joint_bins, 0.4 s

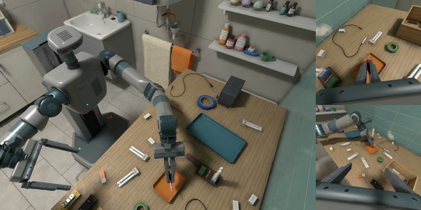R joints 30 83 20 124 -71 85 8, 466 -412 238, 62 43 -65, 57 -82 -1, 128. L joints 84 -9 -53 54 -120 79 0, 787 -215 82, 35 -49 -80, -81 -59 1, 11. Torso joints 460. Base. Camera 869 -460 884, -33 56 -76, 86 50 0

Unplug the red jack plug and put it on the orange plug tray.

128 128 128 128 128 128 128 255 117 132 122 134 124 121 129 1 128 128 128 128
